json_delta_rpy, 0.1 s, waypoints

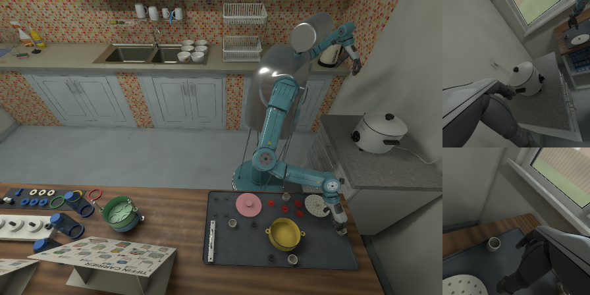R 422 -508 90, 3 10 -99, 69 -72 -5, 51, tips 15 1 125, 15 91 126, 6 44 74. L 319 340 401, 0 0 -100, -88 48 0, 96, tips 15 12 123, 21 -106 124, 4 -106 125. Base. Camera 116 -1049 991, -28 61 -74, 91 42 0

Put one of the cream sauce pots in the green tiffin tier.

{"right": {"position": {"x": 61.5, "y": 5.7, "z": -27.4}, "rotation": {"roll": 0.7, "pitch": -5.0, "yaw": -6.0}, "grip": 0.34, "thumb": {"thumb_x": 0.0, "thumb_y": 13.0, "thumb_z": -0.3}, "index": {"index_x": 0.0, "index_y": -11.8, "index_z": -0.1}, "middle": {"middle_x": 0.0, "middle_y": 0.0, "middle_z": 0.8}}, "left": {"position": {"x": 0.3, "y": 0.1, "z": -0.1}, "rotation": {"roll": 0.1, "pitch": -0.2, "yaw": 0.2}}, "base": {"forward": -0.2, "left": 0.0, "turn_left": 0.0}}
